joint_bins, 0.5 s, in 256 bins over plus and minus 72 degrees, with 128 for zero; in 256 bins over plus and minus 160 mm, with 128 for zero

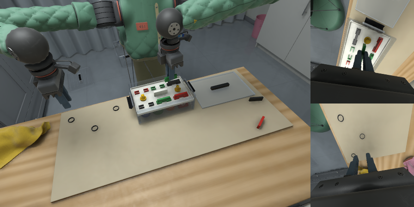R joints 120 66 -108 114 -76 94 -48, 671 -381 182, 0 0 -100, 100 9 0, 24. L joints 114 32 -101 121 108 -82 8, 595 5 147, 0 0 -100, 98 22 0, 7. Torso joints 445. Camera 1120 -127 587, -66 7 -74, 19 98 -8

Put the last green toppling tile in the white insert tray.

128 128 128 128 128 128 128 55 124 119 128 130 123 133 127 0 128
